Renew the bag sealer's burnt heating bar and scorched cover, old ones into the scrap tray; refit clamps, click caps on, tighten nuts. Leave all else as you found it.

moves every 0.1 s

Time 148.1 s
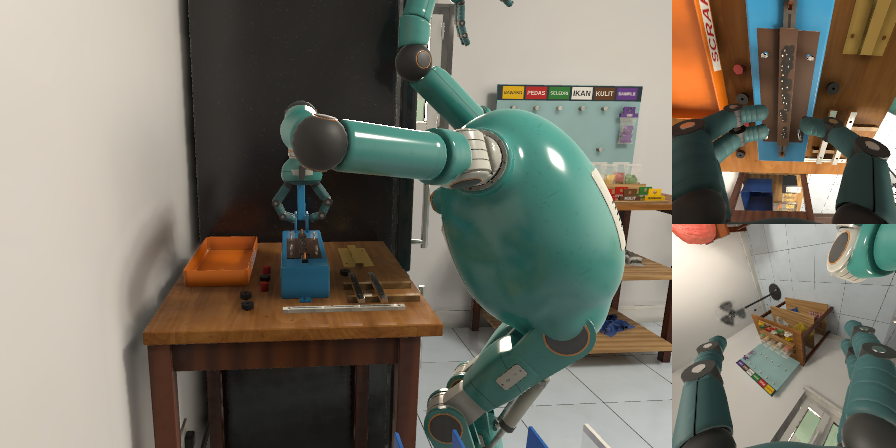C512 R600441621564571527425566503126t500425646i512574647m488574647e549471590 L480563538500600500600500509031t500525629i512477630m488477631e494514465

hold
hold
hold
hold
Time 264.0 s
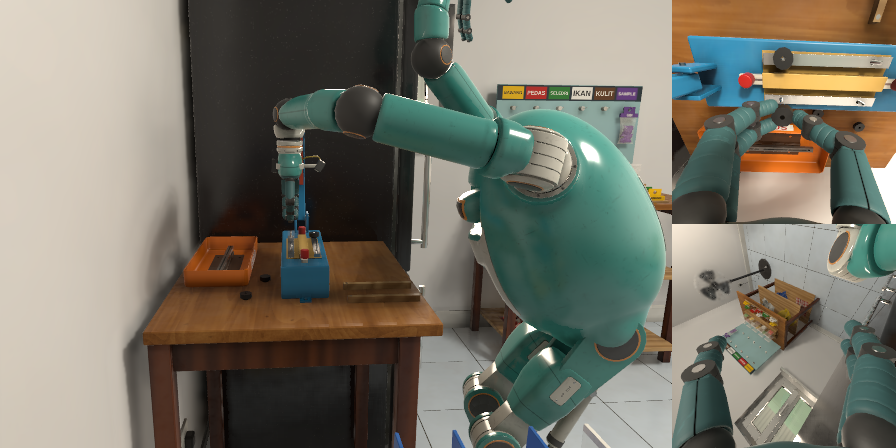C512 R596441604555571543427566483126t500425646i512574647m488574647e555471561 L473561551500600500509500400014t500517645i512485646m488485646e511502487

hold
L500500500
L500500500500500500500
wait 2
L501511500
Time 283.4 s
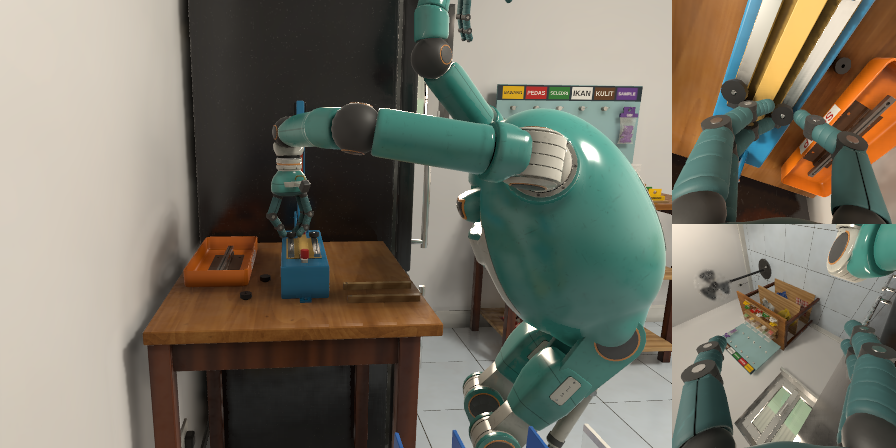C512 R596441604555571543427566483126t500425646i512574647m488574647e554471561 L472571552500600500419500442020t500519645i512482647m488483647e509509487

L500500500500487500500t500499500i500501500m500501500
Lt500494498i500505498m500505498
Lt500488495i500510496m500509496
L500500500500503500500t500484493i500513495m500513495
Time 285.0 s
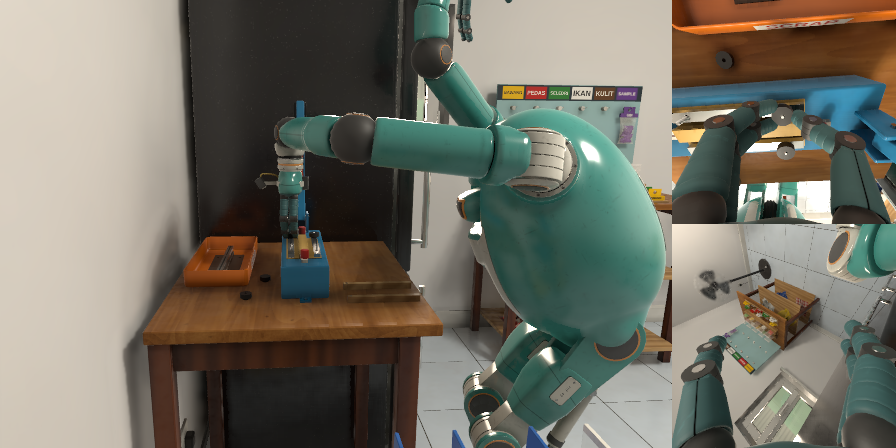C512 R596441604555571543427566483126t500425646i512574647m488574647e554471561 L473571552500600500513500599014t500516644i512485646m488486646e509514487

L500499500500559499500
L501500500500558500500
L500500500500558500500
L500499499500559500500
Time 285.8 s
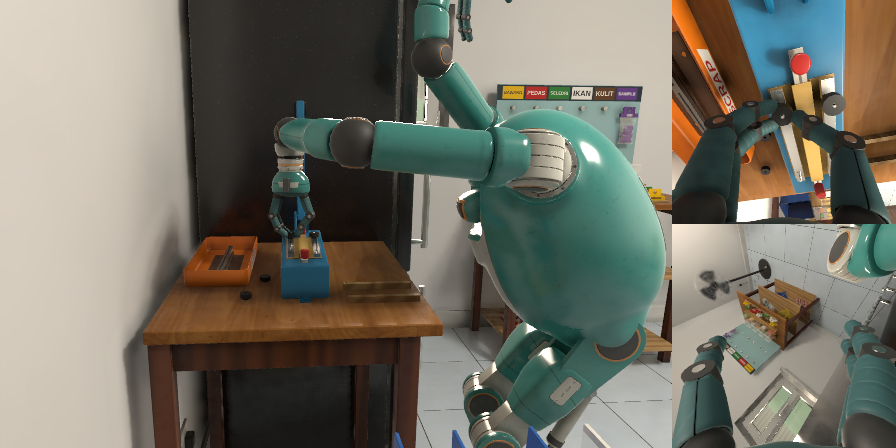C512 R596441604555572543427566483126t500425646i512574647m488574647e555471561 L473572552500600500598500482013t500516644i512485646m488487645e509516486

L500499500501559500500t500482493i500514495m500511496
L500500500500557500500t500480491i500516493m500513495
L500500501500537500500t500479490i500517493m500514495
L500500501500515499500
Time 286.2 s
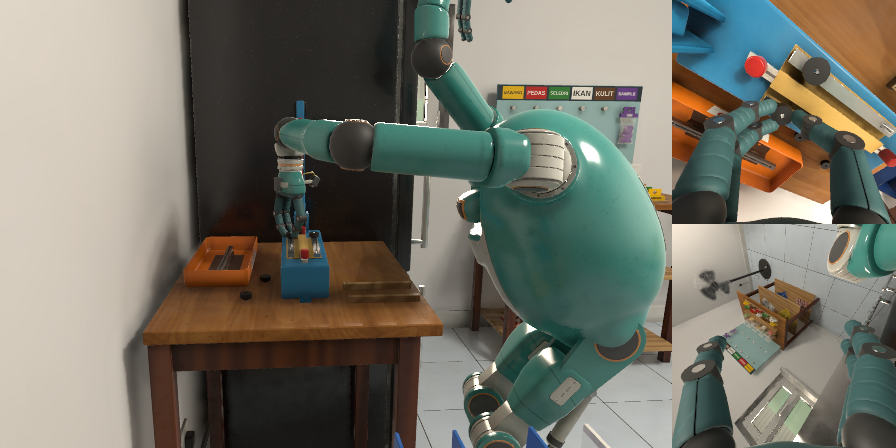C512 R596441604555571543427566483126t500425646i512574647m488574647e555471561 L473571551500600500559500420013t500516645i512485646m488487646e508517486

hold
L501500501500501500500
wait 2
L501499501t500484493i500514495m500510496
Lt500494498i500505499m500504499
Lt500501500i500499500m500499500
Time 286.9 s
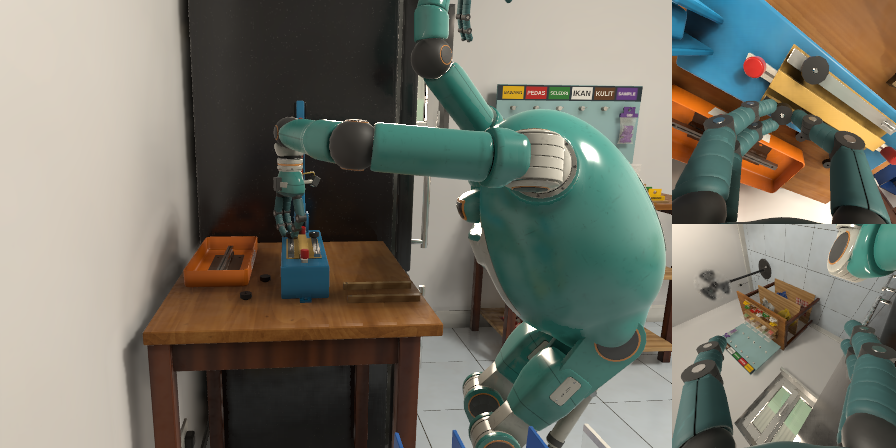C512 R596441604555571543427566483126t500425646i512574647m488574647e554471561 L473571551500600500559500419014t500516645i512484646m488487646e508517486

Lt500502500i500498500m500498500
Lt500503500i500497500m500497500
Lt500503500i500496500m500496500
Lt500505500i500495500m500492500
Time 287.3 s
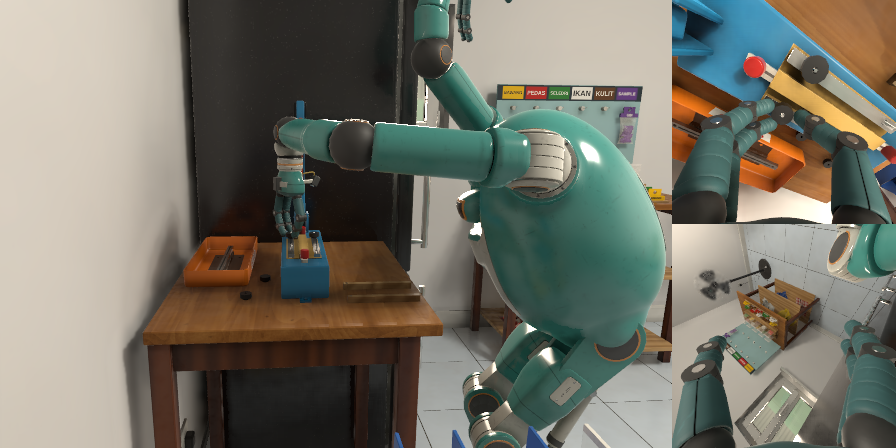C512 R596441604555571543427566483126t500425646i512574647m488574647e555471561 L473571551500600500558500419020t500520645i512481647m488484646e508516486

L501496501500492500500t500503500i500497500m500491500
L500489499500477500500t500502500i500498500m500492500
L499484496500461500500m500497500
L500483492500450500500e501486495
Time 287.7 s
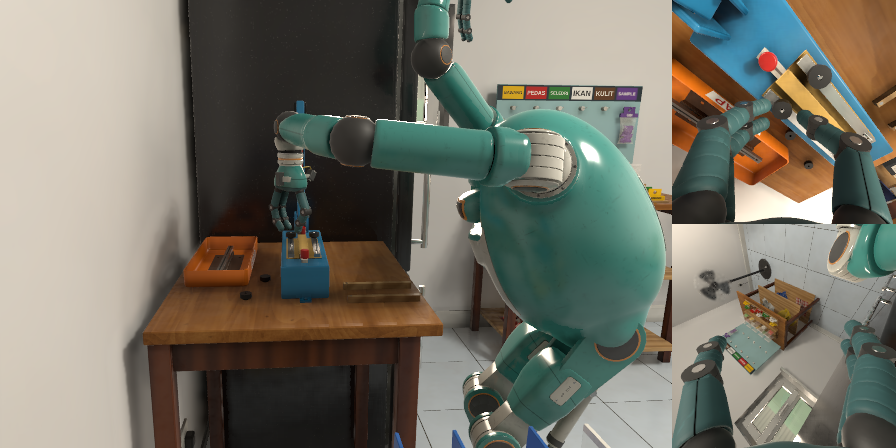C512 R596441604555571543427566483126t500425646i512574647m488574647e555471561 L473567551500600500581500441029t500523645i512478647m488476646e509514485

L501486487500445500500t500501500m500502500
L501491482500444500500
L500496478500443500500
L497498476499443500500
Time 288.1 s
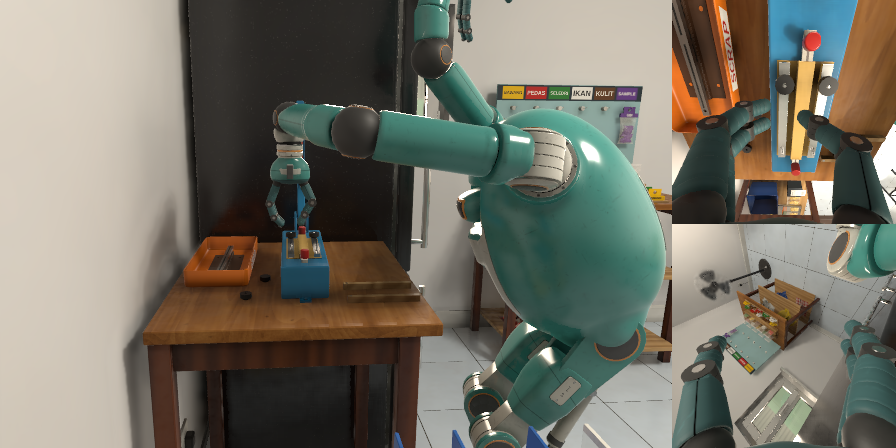C512 R596441604555571543427566483126t500425646i512574647m488574647e554471561 L473563544500600500598500519029t500524645i512478647m488477646e509510478

L494500477499443500500
L489500480500444500500
L484500482500443500500e502496492
L480501485500443500500e501494499
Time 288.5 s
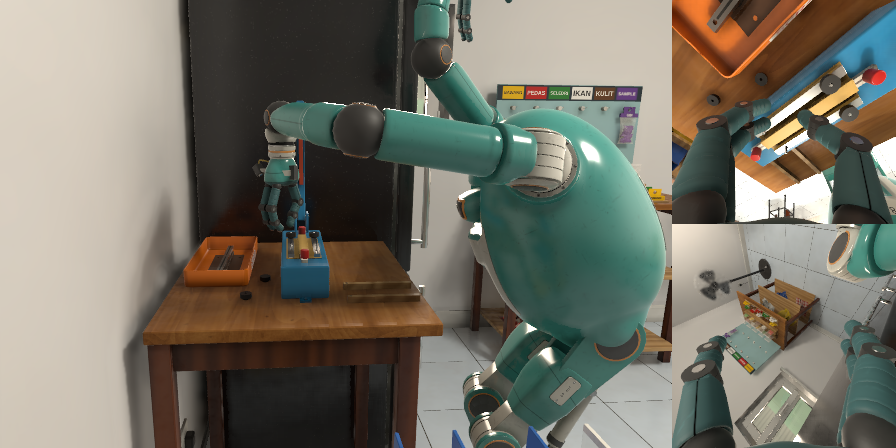C512 R596441604555571543427566483126t500425646i512574647m488574647e554471561 L469563535500600500551500586029t500524645i512478647m488478646e510509473

L479507487500445501500e499500502
L479519488499449501500
L483533491500461500500
L491544496500480500500
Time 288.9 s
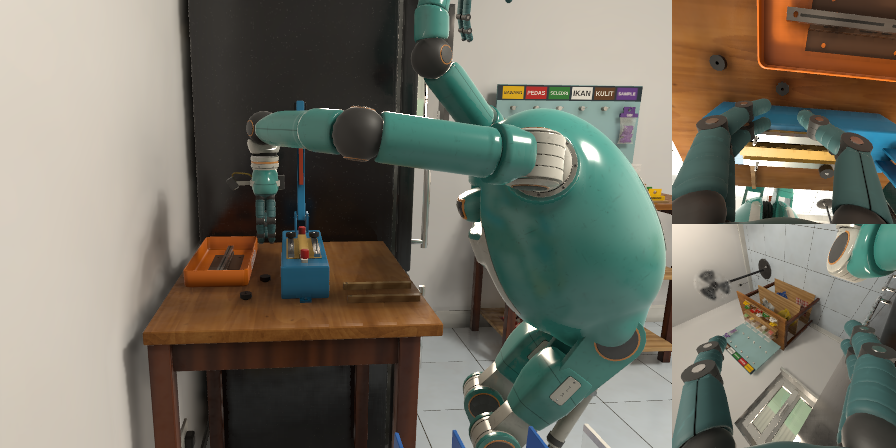C512 R596441604555571543427566483126t500425646i512574647m488574647e554471561 L460570530500600500482500598029t500524645i512478647m488478646e510512474

L498543499
L501532500
L501518501
L501509501
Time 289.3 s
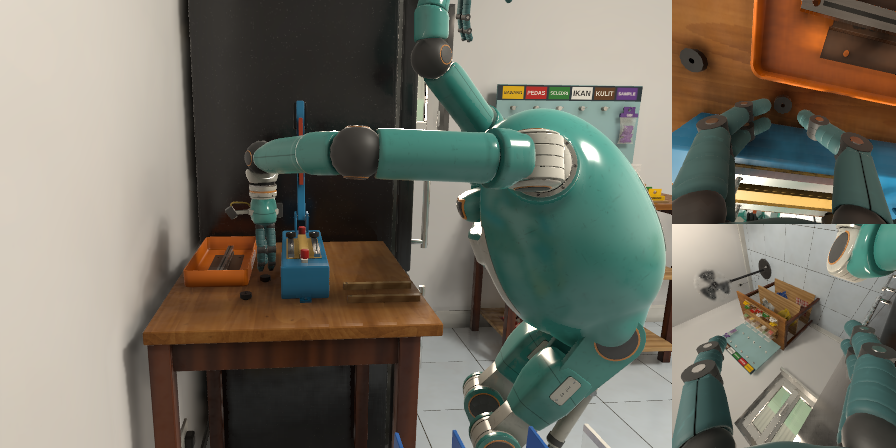C512 R596441604555571543427566483126t500425646i512574647m488574647e554471561 L460585530500600500477500597029t500524645i512478647m488478646e509519474

L500504500
hold
hold
hold
L500506500
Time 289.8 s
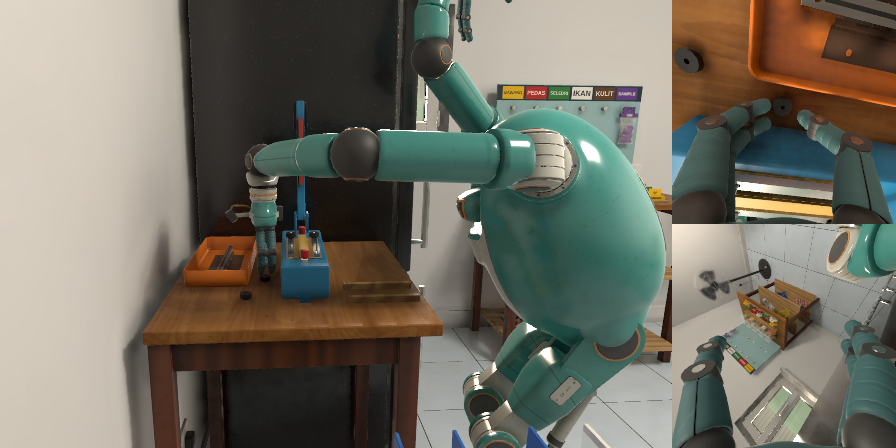C512 R596441604555572543427566483126t500425646i512574647m488574647e554471561 L460586530500600500477500597029t500524645i512478647m488478646e509520474

L499513499t500496500i500505500m500503500
L500516499m500504500
L500513500t500496500i500505500
L500507500t500496500i500505500m500504500
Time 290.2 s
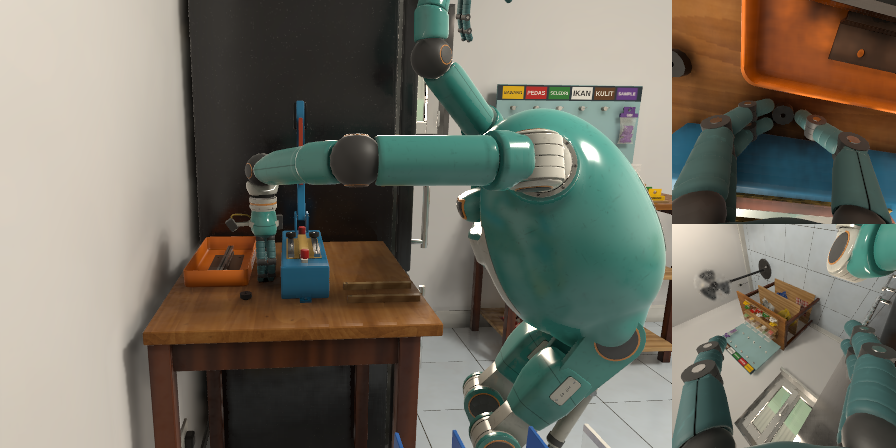C512 R596441604555571543427566483126t500425646i512574647m488574647e554471561 L460591529500600500477500597022t500520645i512482647m488481646e509523474

Lt500496500m500504500
Lt500496500m500504500
Lt500498499i500503499m500501500
Lt500492497i500507497m500505498
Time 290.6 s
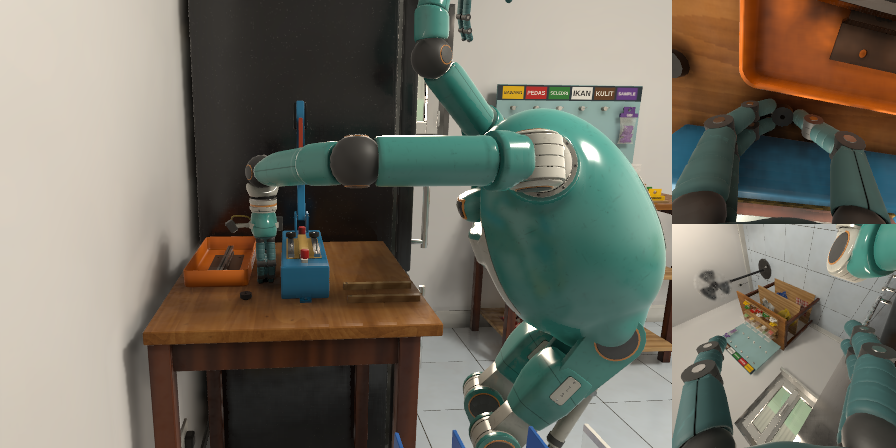C512 R596441604555572543427566483126t500425646i512574647m488574647e554471561 L460592529500600500477500597017t500518646i512484647m488483647e509523474

Lt500487494i500512495m500509496
Lt500487494m500510496
Lt500487495i500512496m500510497
L500497500
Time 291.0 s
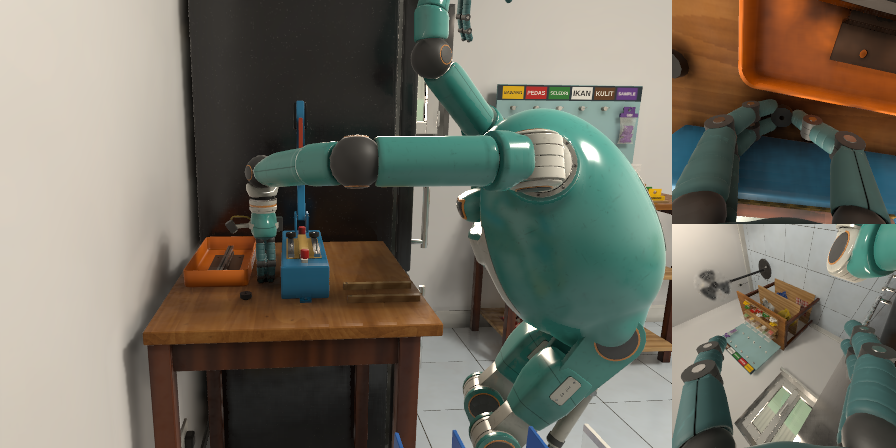C512 R596441604555571543427566483126t500425646i512574647m488574647e554471561 L460592529500600500477500597014t500516644i512485646m488484646e509523474

L500483500
L500466500
L500451500
L500445500500497500500
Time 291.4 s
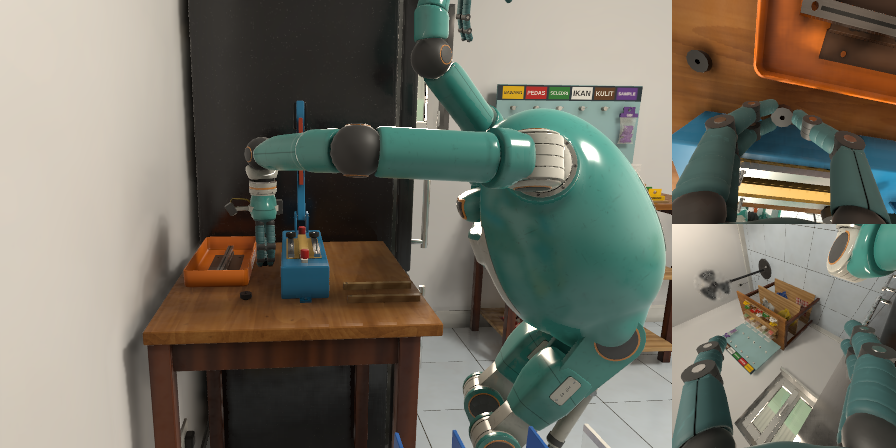C512 R596441604555571543427566483126t500425646i512574647m488574647e554471561 L460579529500600500477500597014t500516645i512486646m488485646e509517474

L503452498500480500500
L507467497500461500500
L509482496500450500500e504483492
L510491495500445500500e504487490
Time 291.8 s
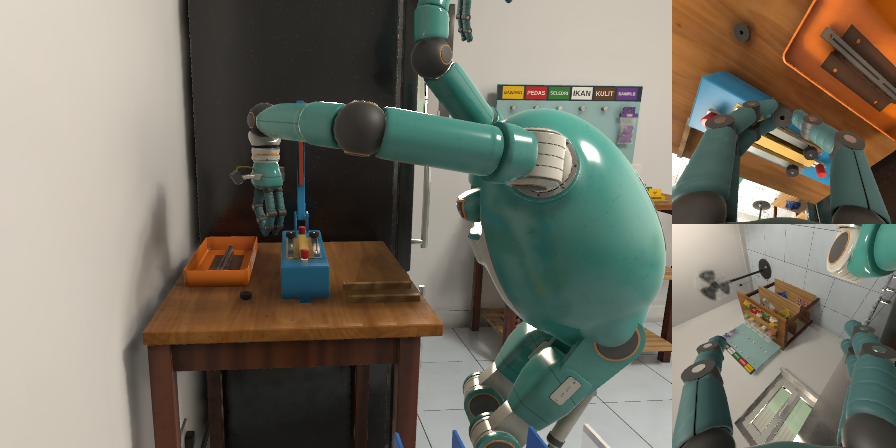C512 R596441604555571543427566483126t500425646i512574647m488574647e554471561 L462563528500600500434499575014t500516645i512486646m488485646e511508471

L510496495500443500500
L510498494500443500500
L510498495500443500500
L511499495500443499500
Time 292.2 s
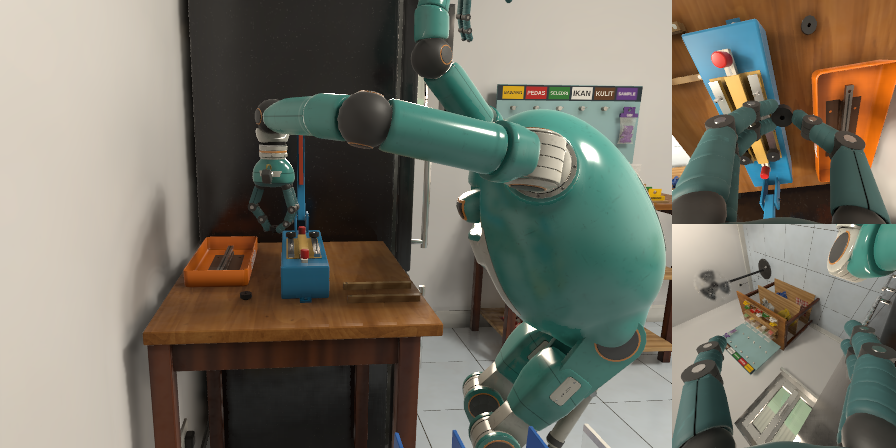C512 R596441604555572543427566483126t500425646i512574647m488574647e555471561 L467562526499600500400499501014t500516645i512486646m488485646e512505467

L510499495500444499500
L510499495499443500500
L511499495499443500500e504491492
L511499495500444500500e506489492
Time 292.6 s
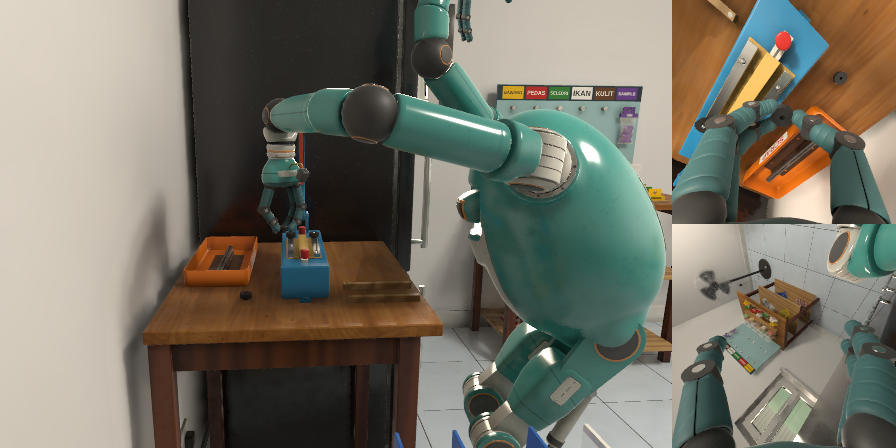C512 R596441604555571543427566483126t500425646i512574647m488574647e554471561 L471562524500600500432500427014t500516645i512486646m488485646e514502463

L510499495500446500500
L509499495500450500500
L506499497500461500500
L504500497500475500500
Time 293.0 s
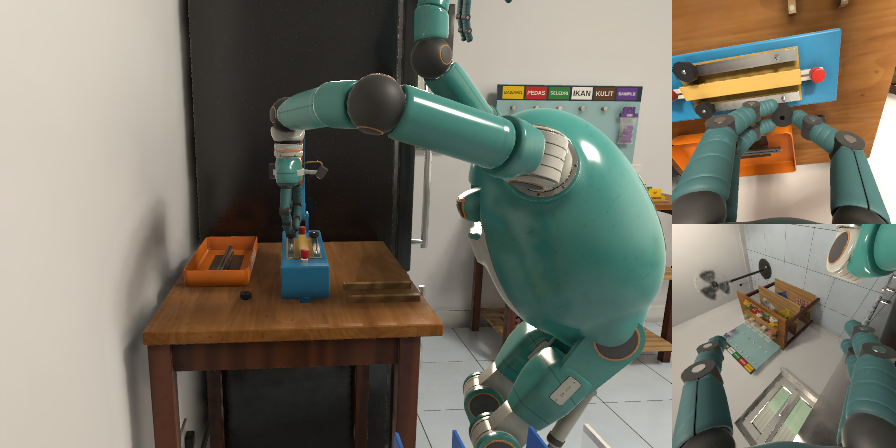C512 R596441604555571543427566483126t500425646i512574647m488574647e554471561 L475561522500600500496500400014t500516645i512486646m488485646e516499460

L502500498500486500500
L501499500500494500500
hold
hold
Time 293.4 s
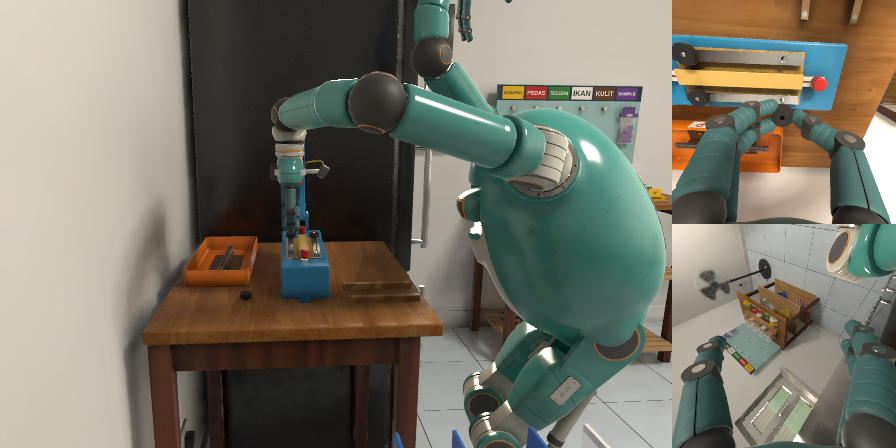C512 R596441604555571543427566483126t500425646i512574647m488574647e554471561 L476561522500600500509500400014t500516645i512486646m488485646e516498459

L500500500
L500500500500500500500
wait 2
L500511500
L501520500
L501521500
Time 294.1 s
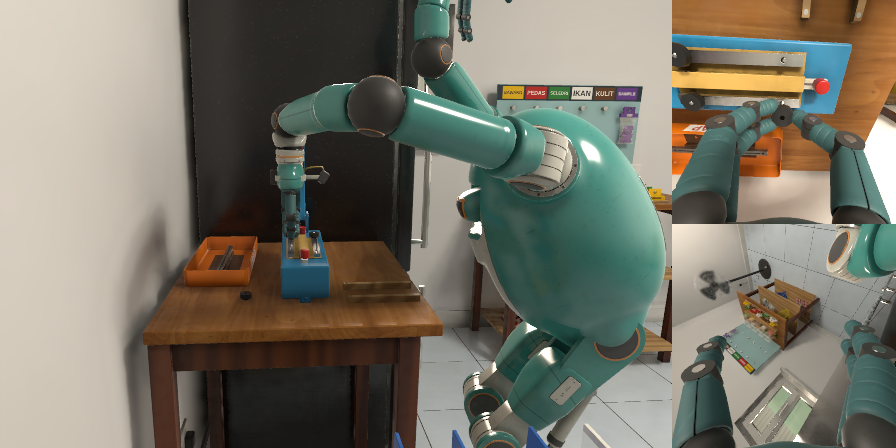C512 R596441604555572543427566483126t500425646i512574647m488574647e554471561 L476565522500600500509500400014t500516645i512486646m488485646e516500459

L500514500
L500507500
hold
hold
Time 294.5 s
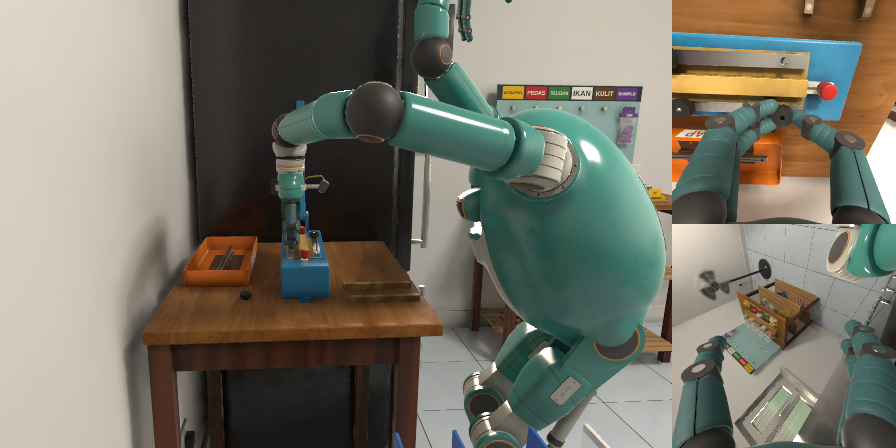C512 R596441604555572543427566483126t500425646i512574647m488574647e554471561 L476569522500600500509500400014t500516645i512486646m488485646e515502459

L500504500
L500508500500504500500
L500507500500524500500
L500502500500546500500
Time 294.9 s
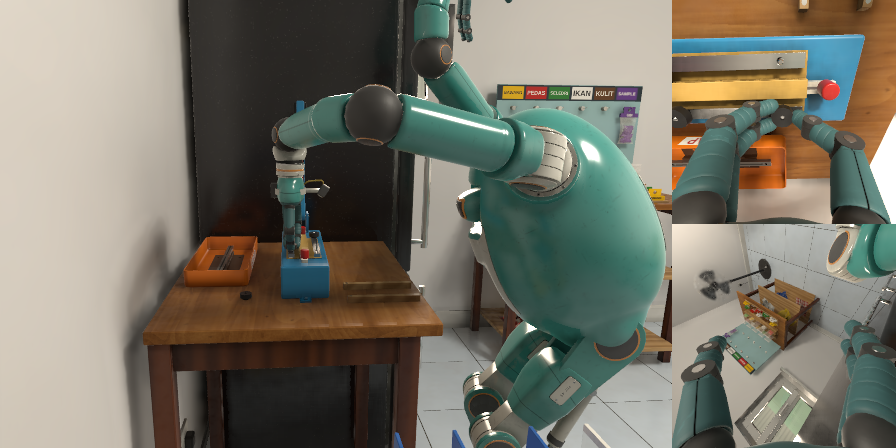C512 R596441604555571543427566483126t500425646i512574647m488574647e554471561 L475571522500600500494500400014t500516645i512486646m488485646e515503459

L500500500500557500500e499503500
L499500500500559500500
L499500500500559500500
L499500500500559500500
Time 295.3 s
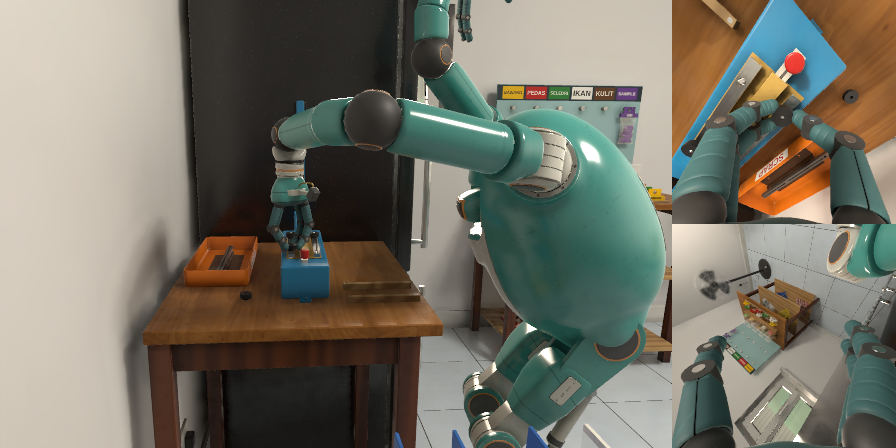C512 R596441604555572543427566483126t500425646i512574647m488574647e554471561 L475571522500600500421500438014t500516645i512486646m488485646e515505458

L499501501500559500500
L499501501500559500500e499503501
L500500501500559500500
L500500501500559500500
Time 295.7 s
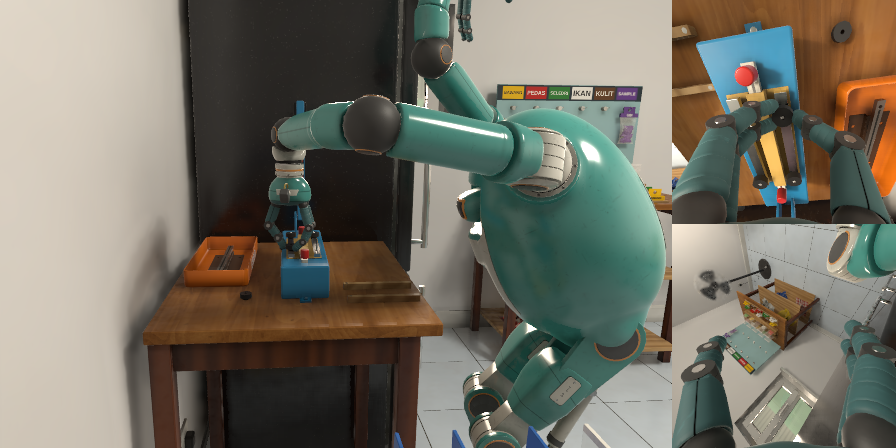C512 R596441604555572543427566483126t500425646i512574647m488574647e554471561 L475571522500600500402500521014t500516645i512486646m488485646e514507459

L500500501500559500500
L500500501500559500500
L500500501500559500500
L500500501500559500500e499500502
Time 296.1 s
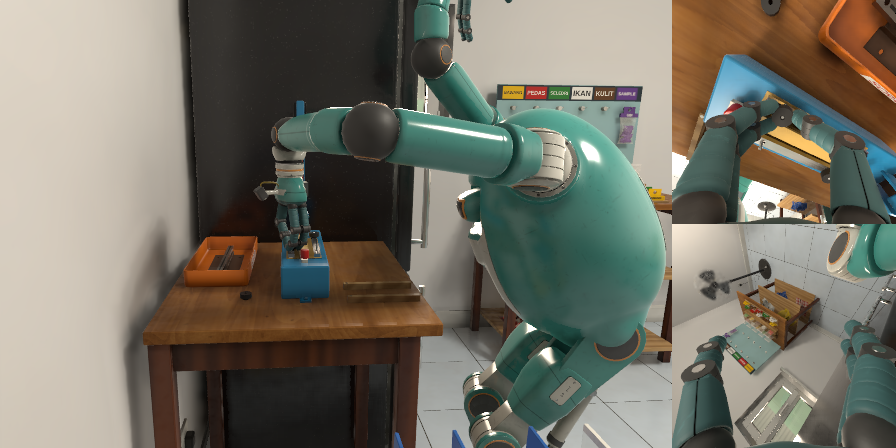C512 R596441604555571543427566483126t500425646i512574647m488574647e554471561 L475571522500600500453500588014t500516645i512486646m488485646e514510458

L500500501500560500500
L500500501500559500500
L500500501500559500500
L501501501500559499500
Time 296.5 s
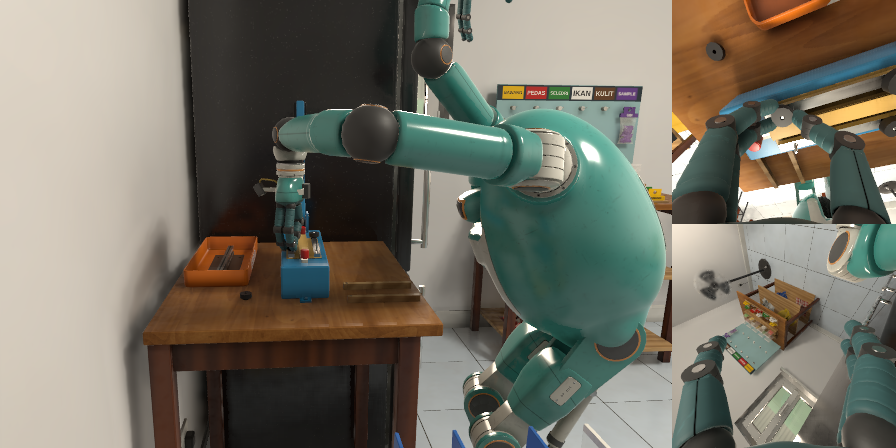C512 R596441604555572543427566483126t500425646i512574647m488574647e554471561 L476571522500600500538501593014t500516645i512486646m488485646e514511458

L501500500501559499500
L500500500501560499500
L501501500500560500500e500501499
L501500500500559500500
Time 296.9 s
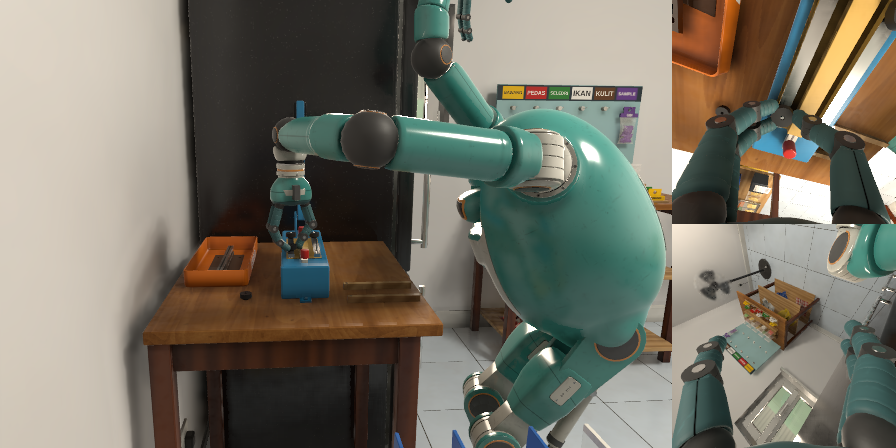C512 R596441604555571543427566483126t500425646i512574647m488574647e554471561 L476571522500600500595500530014t500516645i512486646m488485646e514512458

L500500500500559500500
L500501500500560499500t500490496i500508497m500507497
L500500500500559499500t500497499i500503499m500502499
L500500500500555499500t500501500i500499500m500499500e500501500
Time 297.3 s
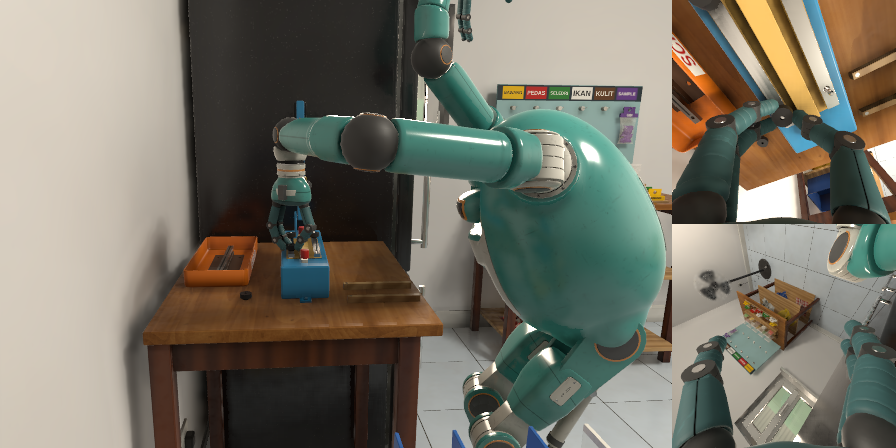C512 R596441604555572543427566483126t500425646i512574647m488574647e555471561 L476571522500600500584500446015t500517645i512486646m488485646e514514457

L500501500500535500500t500502500i500498500m500498500
L501501500500513500500t500503500i500497500m500497500
Lt500503500i500496500m500495500
Lt500503500
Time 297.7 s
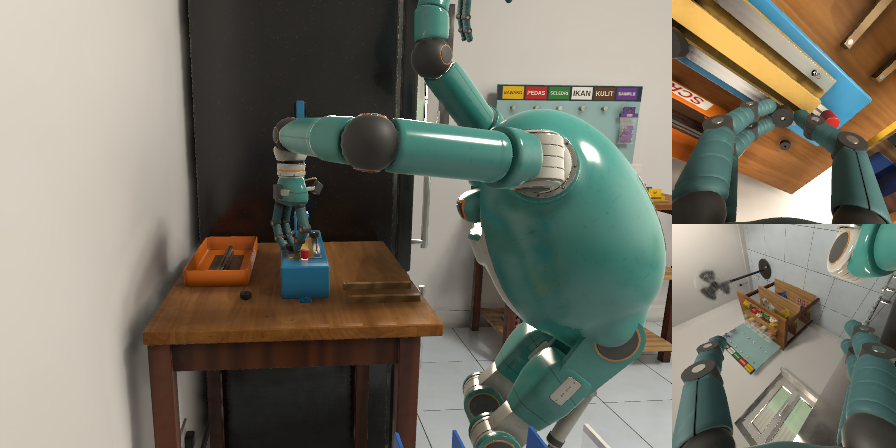C512 R596441604555571543427566483126t500425646i512574647m488574647e554471561 L476571522500600500564500423020t500519645i512483646m488482646e514514457

L500500500500497500500t500503500m500497500
L500499500500478500500t500503500m500499500
L499497500500455500500t500503500i500499500
L499497500500443500500t500501500i500498500
